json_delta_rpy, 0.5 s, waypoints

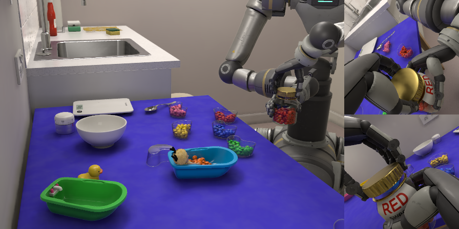R 538 -82 110, 95 20 -23, 22 -97 4, 64, tips 13 3 104, 17 83 106, 3 75 105, -11 77 102, -23 76 91. L 534 -82 161, 0 1 -100, 48 88 1, 53, tips 14 -9 104, 18 -75 105, 3 -73 105, -11 -66 102, -23 -69 92. Camera 1684 -51 473, -89 -31 -33, -33 95 1

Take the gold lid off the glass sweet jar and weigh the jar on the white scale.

{"right": {"position": {"x": -0.2, "y": -1.0, "z": 0.8}, "rotation": {"roll": 0.0, "pitch": 0.0, "yaw": -0.1}, "grip": 0.60, "thumb": {"thumb_x": 1.9, "thumb_y": 37.0, "thumb_z": -6.9}, "index": {"index_x": 0.0, "index_y": -17.9, "index_z": 1.0}, "middle": {"middle_x": 0.2, "middle_y": -12.2, "middle_z": -1.4}, "ring": {"ring_x": 0.9, "ring_y": -4.6, "ring_z": 0.2}, "little": {"little_x": 0.0, "little_y": -1.7, "little_z": 0.9}}, "left": {"position": {"x": 0.1, "y": 0.8, "z": 6.1}, "rotation": {"roll": -0.6, "pitch": -0.1, "yaw": 12.0}, "grip": 0.47, "thumb": {"thumb_x": 0.0, "thumb_y": -32.0, "thumb_z": -8.0}, "index": {"index_x": -0.6, "index_y": 21.8, "index_z": -2.1}, "middle": {"middle_x": 0.7, "middle_y": 13.0, "middle_z": -2.0}, "ring": {"ring_x": 0.1, "ring_y": 1.2, "ring_z": -0.1}, "little": {"little_x": -0.1, "little_y": -0.5, "little_z": 0.0}}}
